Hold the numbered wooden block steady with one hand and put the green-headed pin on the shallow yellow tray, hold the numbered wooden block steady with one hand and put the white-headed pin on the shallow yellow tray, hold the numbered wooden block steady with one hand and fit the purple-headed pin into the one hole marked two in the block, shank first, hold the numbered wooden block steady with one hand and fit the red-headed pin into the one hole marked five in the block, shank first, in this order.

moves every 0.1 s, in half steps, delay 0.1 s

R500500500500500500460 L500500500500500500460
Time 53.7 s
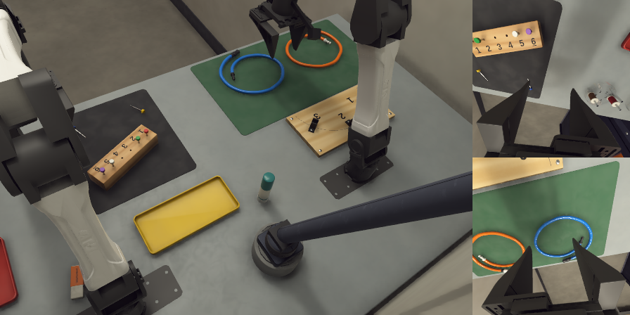C555 R549652440499600500416499446075 L425652359501600500417501445075

R486500491495500505460 L503500503500498502460
R462500477488500513465 L506500507503496503460
R429504464480498523500 L513502514503492505475
R395510449474494532500 L523504520504486507500
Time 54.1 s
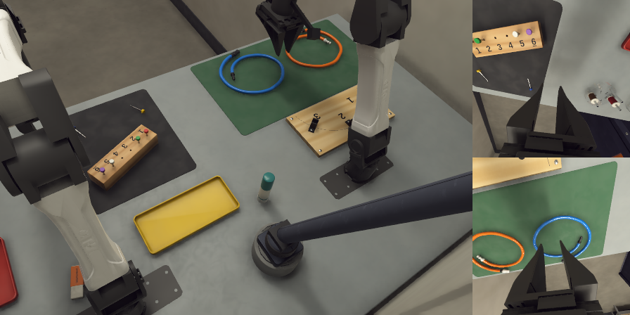C555 R547652439497600499416497445032 L426652359501600500416501445022

R372516438470492539500 L535504527506480509500
R362516430466490542500 L546506531506476511500
R356516431467490544500 L555506535507472513500
R354512431465490546500 L561508536507468513500
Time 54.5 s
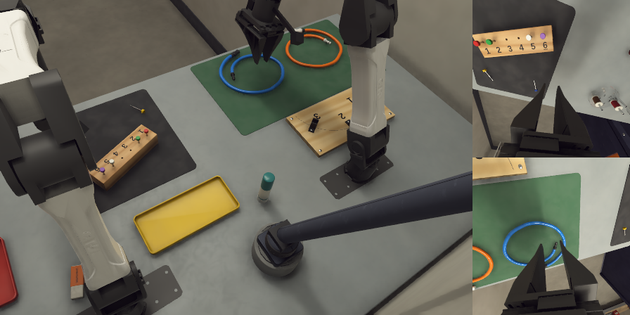C555 R531655431483597485421478442032 L432653362499600501419500441022

R354512431465490546500 L565510537507466515500
R352510432465490546500 L567512535507466515500
R354510431465488546500 L567514535509466514500
R356506431465488546500 L565514537509466514500
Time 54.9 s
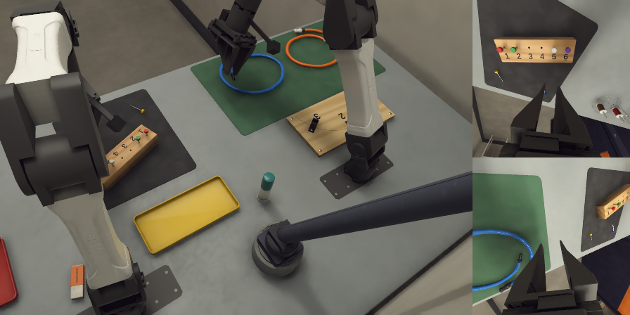C555 R512658420468589468432455443032 L443654366493600503426497432022

R358506429463488545500 L563518537509468514500
R360506428463488545500 L563522535507470513500
R362508428463488545500 L556524533507472513500
R363508427463488545500 L549524528
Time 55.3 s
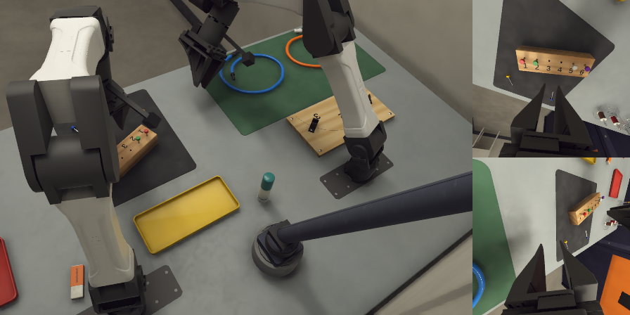C555 R493660410456576452446435447032 L453657371488599504434495425022

R367510426465488545500 L536522525504480509500
R372512428465488545500 L527520519504486507500
R389518434469488537500 L517518515
R408522444476490530500 L510516510
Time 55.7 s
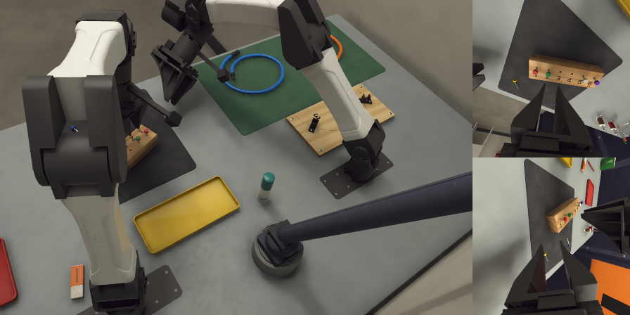C555 R476664399448559438462419456032 L460660373485599504439494421022

R437524456484494520500 L506516507
R464524467490496508500 L503514505500498502500
R483520479495498503500
R492514490498500500500 L499508504
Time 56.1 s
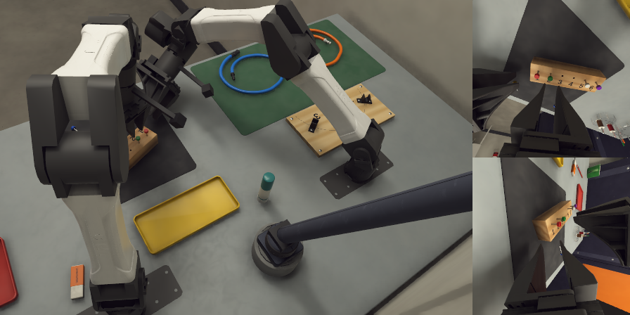C555 R467669391447550431470413461032 L461662374484599504440494420022

hold
R498504498
L498504502
hold
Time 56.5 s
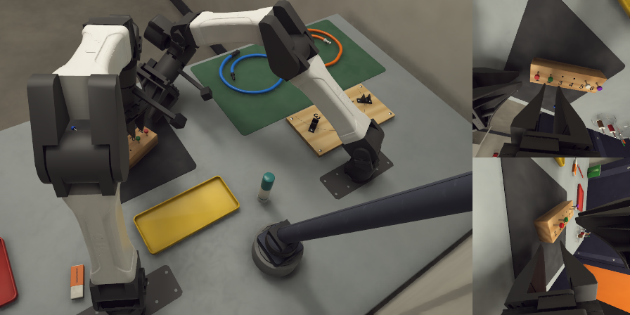C555 R467670390447549431470413461032 L461662374484599504440493420022

R486502493500502500500 L499506504
R472510484502506498500 L499508506
R467520472501506494500 L500512508502500500500
R475534469500504492500 L499516506
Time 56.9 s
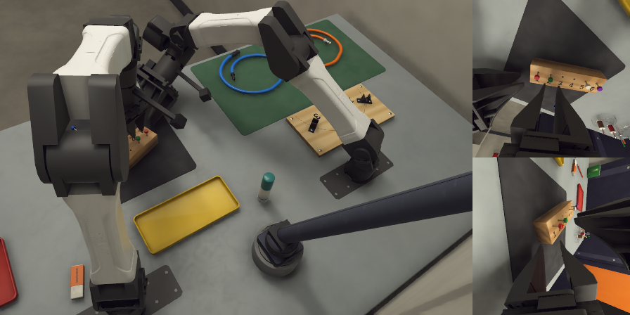C555 R466670389447549431470413461032 L462663374484599503440493420022

R485542479502504489500 L499516506503500497500
R495546495504502491500 L499514506
R499548504510502492500 L499512506502502498500
R502552508514502491500 L501510504
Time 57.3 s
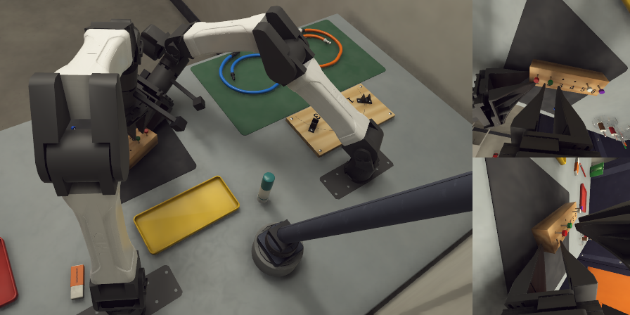C555 R464675385448551431466414462032 L461665374485599504441494420022

R503546505516502490500
R504546507
hold
R504542507515502493493
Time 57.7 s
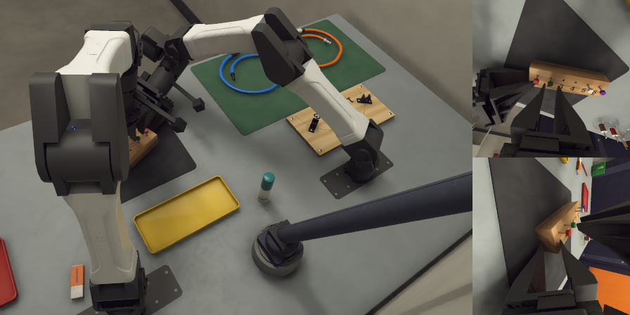C555 R464676385449552432465415461032 L461665374485599504440494420022

hold
hold
hold
hold
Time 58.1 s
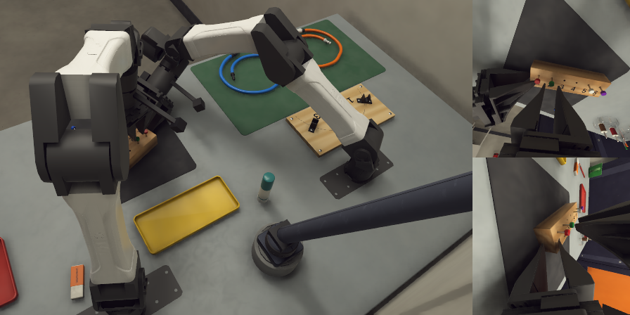C555 R463676385449550431466414462027 L461665374485599504440494420022

R504546511
hold
hold
hold
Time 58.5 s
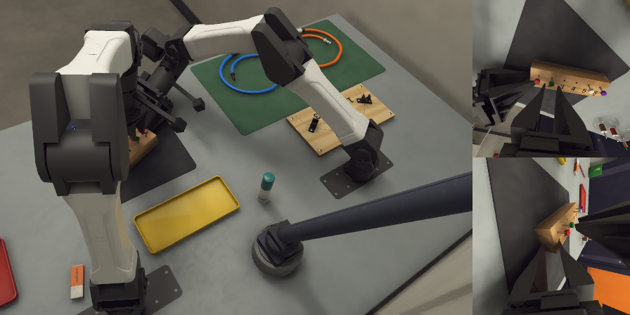C555 R463676385448550431466414463027 L461665374485599504440494420022

hold
hold
hold
R504546509 L498512509503502497500
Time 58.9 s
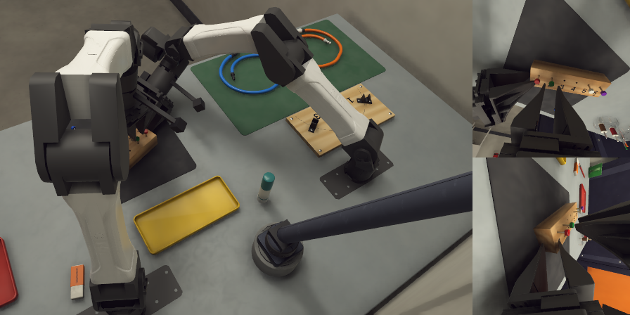C555 R463676385448550431466414463026 L461665374485599504440494420022

L497522513506504499500
R502546510 L497530507503504497500
L500530500502502498500
L502522498500502498500
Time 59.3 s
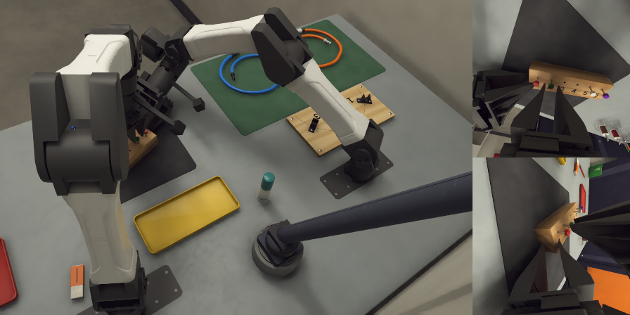C555 R463676385449550430466414463026 L461668374485599504440494420022

hold
hold
L501504504502502500486
hold
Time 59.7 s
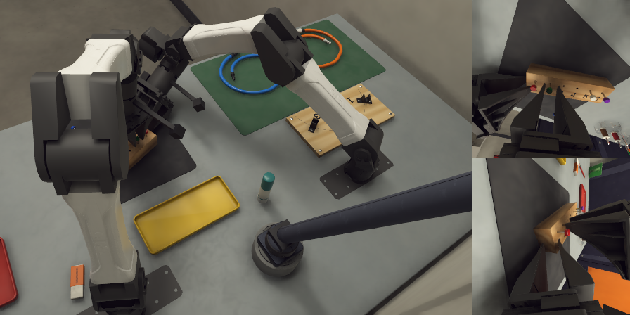C555 R463676385449550430466414463026 L461670373485599504440494420022

hold
hold
hold
hold
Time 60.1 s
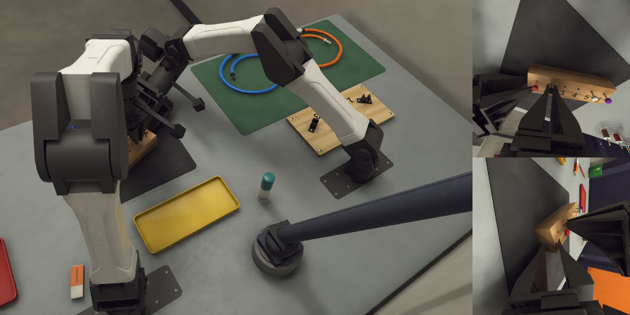C555 R463676385449550430466414463026 L461670374486599504440495420009

hold
hold
hold
hold
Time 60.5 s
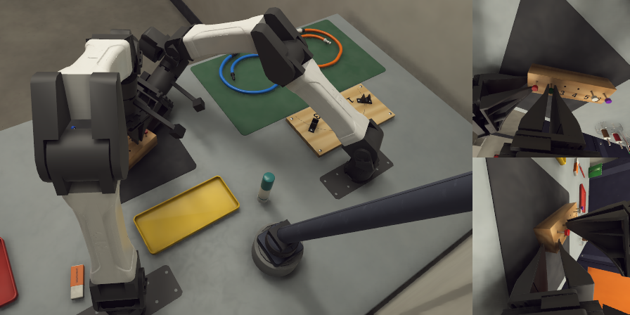C555 R463676385449550430466414463026 L461670374486599504440495420009

L499492494498502498500
L499482488
L501470485496502499500
L501460485
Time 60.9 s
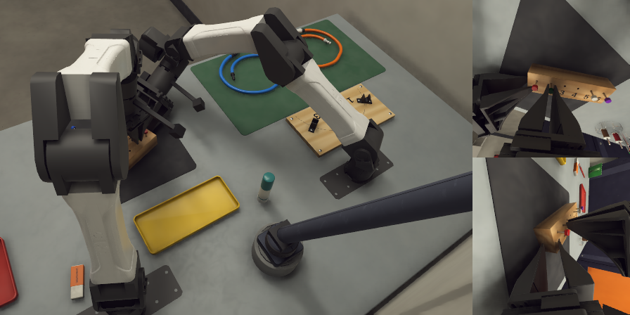C555 R463676385449550430466414463026 L461669374486599504440495420009

L503454485
L504450483493500497500
L517448474492498493500
L532450460491498488500
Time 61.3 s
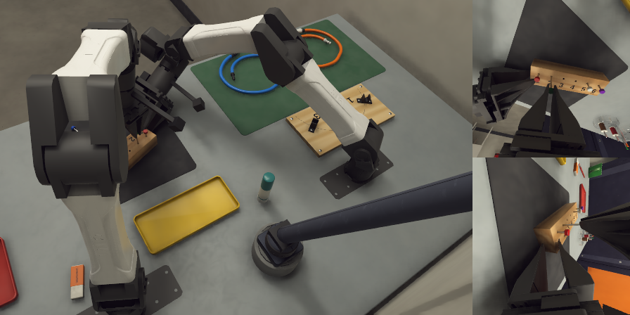C555 R463676385449550430466414463026 L461663373486599505440495420009

L553464433485496479500
L570478409479496470500
L583494390475494462500
L589502382473494461500
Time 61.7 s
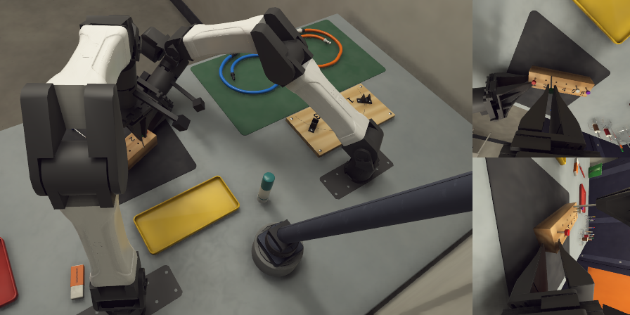C555 R463676385449550430466414463026 L467658366493600500439496421009

L589508381475494460500
L590512384475494460500
L585520392477494462500
L582526405482494463500
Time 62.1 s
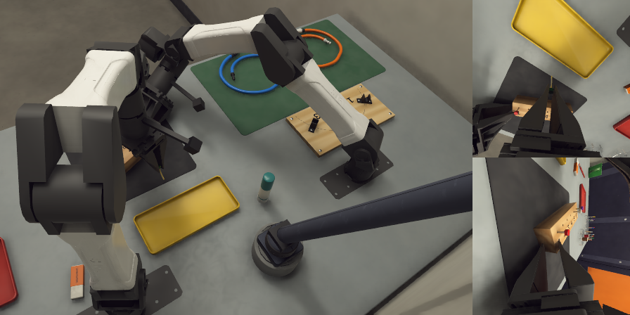C555 R463676385449550430466414463026 L478660348510599487439495421009

L569530422485494468500
L557528441490494473500
L540524459492496483500
L527518472496496489500
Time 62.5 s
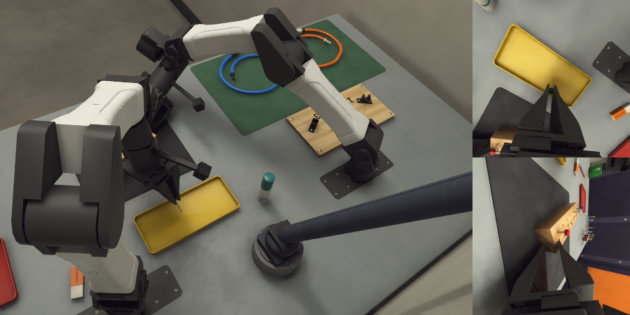C555 R463676385449550430466414463026 L487665334523594476439495421009

L515512486
L509506496
L507502503502498498500
hold
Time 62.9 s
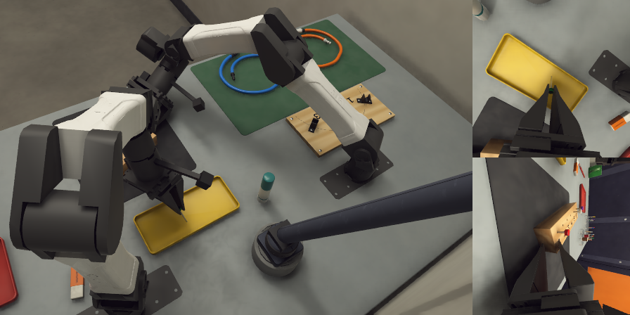C555 R463676385449550430466414463026 L490667330526593475440495420009

L505502505
L504518507504500499500
L499534513508500498500
L486542519508502498500
L471542529508504500500
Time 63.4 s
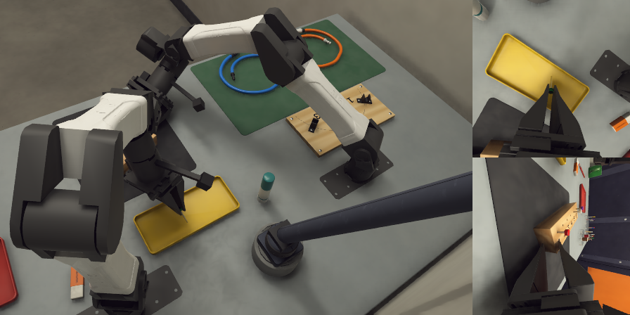C555 R463676385449550430466414463026 L490668330526593475439495421009

L466542530
L469542525504506501497
L475538516502504502506
L481532508500504502513
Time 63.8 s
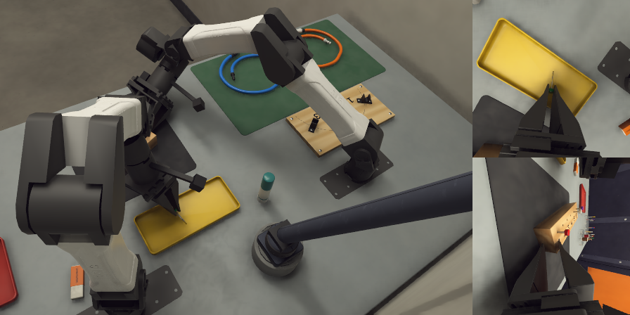C555 R463676385449550430466414463026 L486674333527593475440496420009

hold
hold
L495508503502502502500
hold
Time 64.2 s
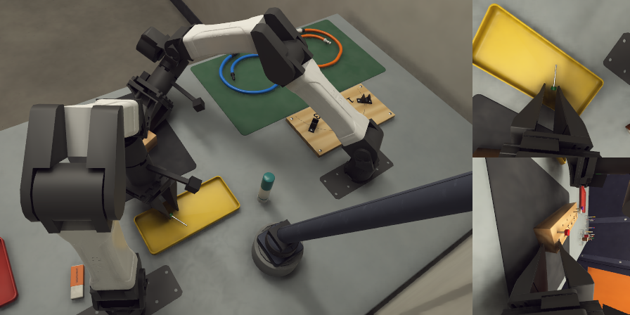C555 R463676385449550430466414463026 L485677334527593474440496420022

hold
L496504501
L494500499500502502500
L489484494497504505500
L477464491496504509500
L458442503502506520500
